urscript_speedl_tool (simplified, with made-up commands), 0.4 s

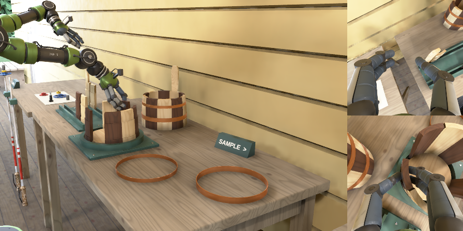R -204 354 1400, 50 79 -34, -44 -11 -89, 8, tips 0 -14 144, 12 12 146, -12 11 146. L -498 151 1910, 69 70 17, 4 21 -98, 43, tips 0 31 146, 12 -30 147, -12 -30 147. Base. Camera 481, 0 27 96, 100 0 0

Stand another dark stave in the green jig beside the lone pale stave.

right: speedl(in_tool([0.002, 0.000, 0.001, 0.00, 0.00, 0.00]), a=5)
right: rq_move(199)
right: set_thumb([0.000, -0.034, 0.001])
right: set_index([0.000, 0.034, 0.001])
right: set_middle([0.000, 0.036, 0.001])
left: speedl(in_tool([0.000, 0.000, 0.000, 0.00, 0.00, 0.00]), a=5)
left: rq_move(167)
left: set_thumb([0.000, 0.000, 0.000])
left: set_index([0.000, 0.000, 0.000])
left: set_middle([0.000, 0.000, 0.000])
set_base([0.000, 0.000, 0.000])
